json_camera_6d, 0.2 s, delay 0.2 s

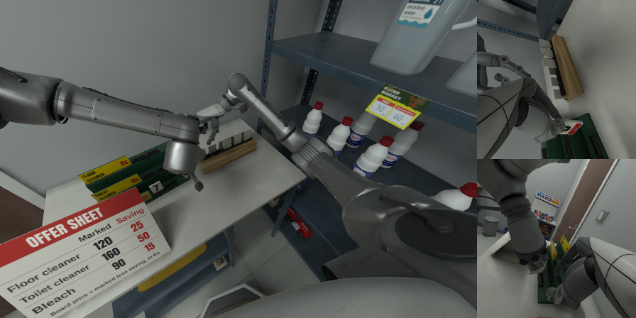R -134 -67 655, -21 84 49, -92 0 -38, 14, tips 15 30 134, 17 73 135, 7 47 74, -11 45 67. L -196 28 642, -58 38 72, -48 55 -68, 0, tips 17 -42 134, 18 -58 135, 7 -49 68, -11 -46 60. Base. Camera 656, 0 -68 -73
{"right": {"position": [-0.134, -0.067, 0.655], "rotation": [0.323, 0.536, -0.780, -0.923, -0.004, -0.385], "gripper": 0.014, "thumb": [0.015, 0.030, 0.134], "index": [0.017, 0.073, 0.135], "middle": [0.007, 0.047, 0.074], "ring": [-0.011, 0.045, 0.067]}, "left": {"position": [-0.196, 0.028, 0.642], "rotation": [0.654, 0.745, 0.135, -0.482, 0.547, -0.684], "gripper": 0.000, "thumb": [0.017, -0.042, 0.134], "index": [0.018, -0.058, 0.135], "middle": [0.007, -0.049, 0.068], "ring": [-0.011, -0.046, 0.060]}, "base": [0.000, 0.000, 0.000]}

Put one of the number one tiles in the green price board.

{"right": {"position": [-0.082, -0.108, 0.712], "rotation": [-0.219, 0.504, -0.836, -0.946, -0.319, 0.056], "gripper": 0.014, "thumb": [0.015, 0.030, 0.134], "index": [0.016, 0.073, 0.135], "middle": [0.007, 0.047, 0.077], "ring": [-0.011, 0.044, 0.071]}, "left": {"position": [-0.234, 0.030, 0.665], "rotation": [0.800, 0.411, 0.437, 0.017, 0.713, -0.701], "gripper": 0.000, "thumb": [0.020, -0.070, 0.121], "index": [0.023, -0.029, 0.120], "middle": [0.007, -0.049, 0.068], "ring": [-0.011, -0.046, 0.060]}, "base": [0.000, 0.000, 0.000]}
